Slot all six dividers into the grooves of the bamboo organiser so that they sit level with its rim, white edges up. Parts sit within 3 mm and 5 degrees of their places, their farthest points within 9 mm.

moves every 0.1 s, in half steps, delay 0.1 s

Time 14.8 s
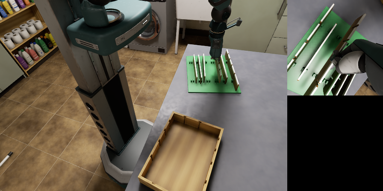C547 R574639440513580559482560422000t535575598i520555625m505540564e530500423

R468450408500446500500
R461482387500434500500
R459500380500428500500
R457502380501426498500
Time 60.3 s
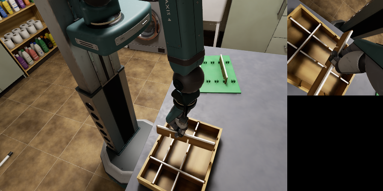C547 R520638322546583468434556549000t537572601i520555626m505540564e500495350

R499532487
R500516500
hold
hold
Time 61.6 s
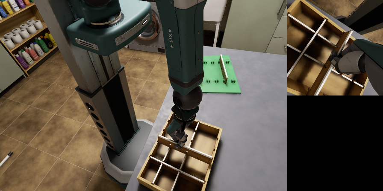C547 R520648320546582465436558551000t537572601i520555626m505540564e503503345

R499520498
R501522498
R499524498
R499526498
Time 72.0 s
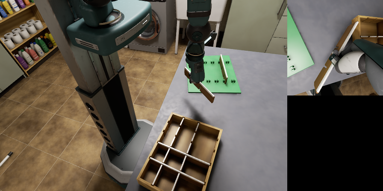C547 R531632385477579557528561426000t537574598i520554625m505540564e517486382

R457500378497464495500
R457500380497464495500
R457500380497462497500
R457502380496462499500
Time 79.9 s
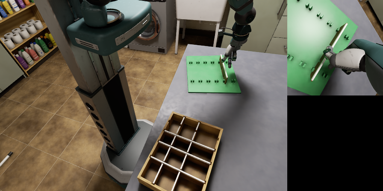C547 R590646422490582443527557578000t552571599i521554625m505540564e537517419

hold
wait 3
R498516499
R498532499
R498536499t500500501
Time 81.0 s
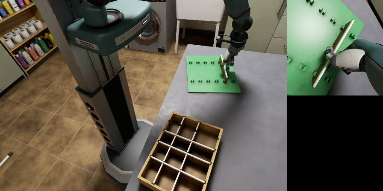C547 R590656422490582443527557578000t552571599i521554625m505540564e539525420

R489512501
R491504502
hold
hold
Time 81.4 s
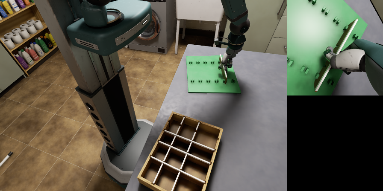C547 R588657423490582443527557578000t552570599i521554625m505540564e539525420

hold
hold
Rt487507497
hold
Rt489505497
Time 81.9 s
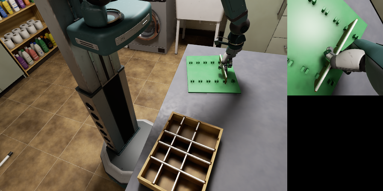C547 R588657423490582443527557578000t545573599i521554625m505540564e539525420

Rt491503498
R500500500t489502499i501499500
Rt488501499
Rt487500500i502498499
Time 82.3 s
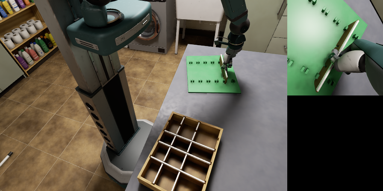C547 R588657423490582443527557578000t538575599i520555626m505540564e539525420

hold
Ri502498498
hold
hold
R500484500
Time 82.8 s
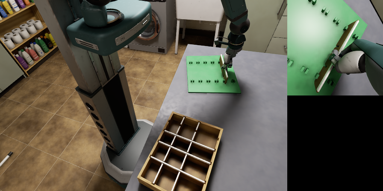C547 R588657423491582443527557578000t538574598i521554624m505540564e539525420

R500464500
R501434498
R497410495500504500500
R483404479502514501500
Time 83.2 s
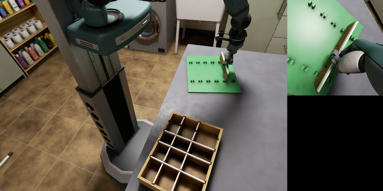C547 R588647423491582443528557578000t538574598i521553624m505540564e536514420

R466414457501528502500
R447446431503546503500
R431478412503560503500
R422496401503566503500
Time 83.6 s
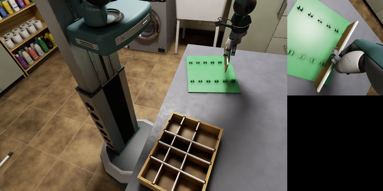C547 R579632412476583449546556569000t538574598i521553624m505540564e531499411

R420500399503566503500
R420500399503566503500
R420500401503568503500
R418500398503568503500
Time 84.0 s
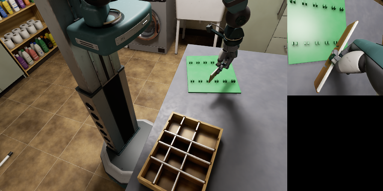C547 R561632392454583468573556541000t538574598i521553624m505540564e526493396

R418500398503566503500
R418500398502564501500
R416500398502566501500
R415500397501566502500
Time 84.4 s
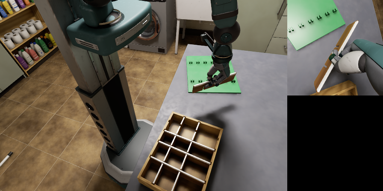C547 R543632372444583496583556502000t538574598i521553624m505540564e519490379

R415500397501566502500
R416504398502564501500
R419510403502560501500
R434530423502548501500
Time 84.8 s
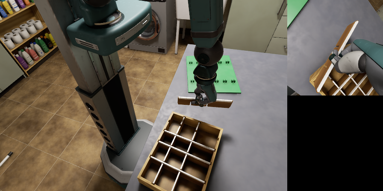C547 R526633352448582524574557464000t538574598i521553624m505540564e508490361

R455548446500534500500
R477546471500518500500
R493532490
hold
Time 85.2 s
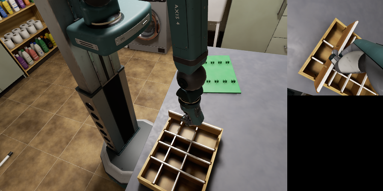C547 R518641343454582535564558449000t538574598i521553624m505540564e506497352

R500504500
hold
hold
R500506500499500498500
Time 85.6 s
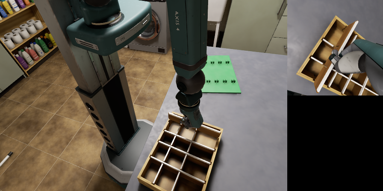C547 R517642343454582535564558450000t538574598i521553624m505540564e506497352

R500512500497500497500
R500516500497500497500
R500516500
R500514500
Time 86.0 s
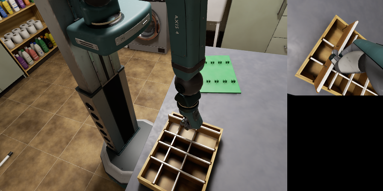C547 R518645343456583533565555449000t538574598i521553624m505540564e507500351

R500514500
R502516501
R502520501
R502522501
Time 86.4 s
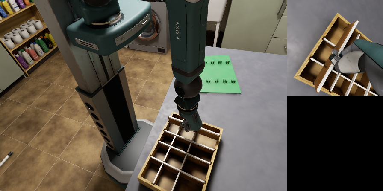C547 R518649343456583533566555448000t538574598i521553624m505540564e508503350

R499522502
R499524502
R499528502
R499528502
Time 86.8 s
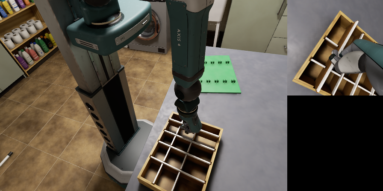C547 R518652343456584532566554448000t538573599i520551623m505540564e509506349

R499534504
R499532502
R499526502
hold
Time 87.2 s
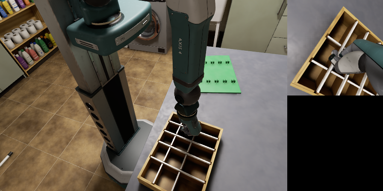C547 R518657343456584532566554449000t538573599i520551623m505540564e511511348

R499508502
hold
hold
Rt510484513i501502502
Rt511475516i501501501
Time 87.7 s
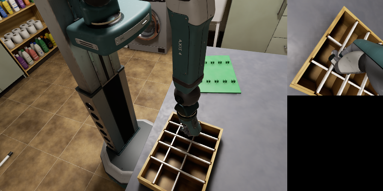C547 R518657343456584532566554448000t538573599i520551623m505540564e511511348

Rt512475515i502501502
R497502503t514480506i502504502
Rt511503495i501506503
Rt507514489i499508502
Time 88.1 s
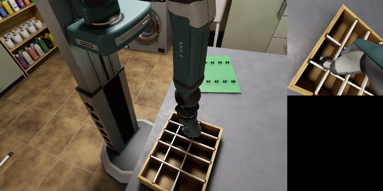C547 R518658343456584533566555448000t554546615i522553625m505540564e511511348

Rt504515489i498508501
Rt503509492i497507500
Ri498500499
Rt501502499i500493498
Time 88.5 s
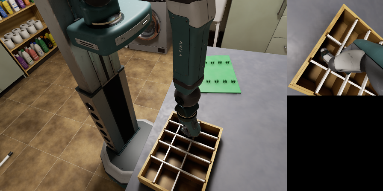C547 R518658344456583533566555449000t561562603i520561627m505540564e511511348

hold
Rt498501501
R500498500t495501501
R500486500
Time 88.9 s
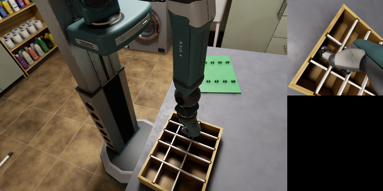C547 R518658343456583533566555449000t561563603i520554625m505540564e511511348

R500470500
R500446500
R499424502
R500408500
